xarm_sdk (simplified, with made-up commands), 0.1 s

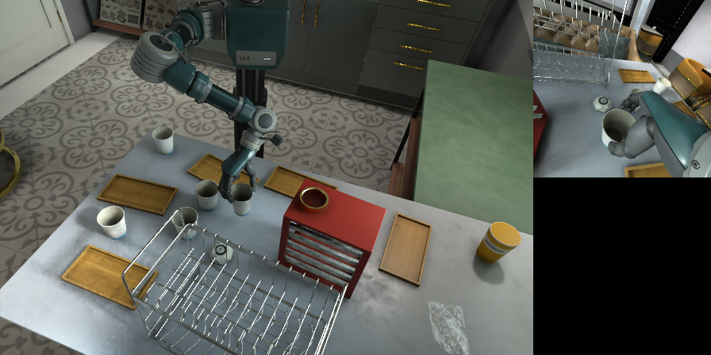R 538 -19 138, 28 13 -95, 54 -84 4, 61, tips 15 10 124, 24 86 125, 6 85 125, -10 42 58, -22 41 52. Base. Camera 1241 6 947, -69 5 -73, 2 100 5
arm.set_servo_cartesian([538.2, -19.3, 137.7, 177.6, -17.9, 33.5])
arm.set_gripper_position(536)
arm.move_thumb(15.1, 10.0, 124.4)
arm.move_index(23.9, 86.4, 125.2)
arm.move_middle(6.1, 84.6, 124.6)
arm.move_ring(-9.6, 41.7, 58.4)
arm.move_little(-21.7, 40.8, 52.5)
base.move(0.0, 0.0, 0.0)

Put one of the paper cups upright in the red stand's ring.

arm.set_servo_cartesian([538.8, -17.3, 139.7, 177.4, -17.9, 33.8])
arm.set_gripper_position(406)
arm.move_thumb(15.4, 14.9, 124.3)
arm.move_index(23.8, 84.6, 125.3)
arm.move_middle(6.1, 81.6, 124.3)
arm.move_ring(-9.7, 41.5, 58.7)
arm.move_little(-21.2, 40.1, 53.0)
